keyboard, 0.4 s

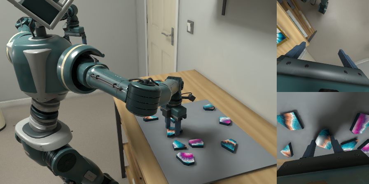R 121 589 813, 0 100 0, 55 0 -84, 49. L -374 361 1330, 0 100 0, -89 0 46, 110. Base. Camera 619, -2 45 89, 100 4 0

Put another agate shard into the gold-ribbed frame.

R> a10 r25 w40 q4 x3
